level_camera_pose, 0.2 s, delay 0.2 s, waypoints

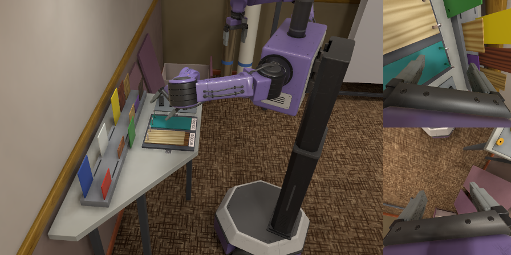R 233 678 1554, 0 100 0, -91 -1 -42, 94. L -120 842 1178, -60 80 4, -68 -53 51, 93. Base. Camera 935, 1 63 78, 100 -2 0
R558669638500600500409499458094 L470711544440580504432447551093 B500500500

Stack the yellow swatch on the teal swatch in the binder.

R558669638500600500410500457094 L458707545434575505425435489093 B500500501
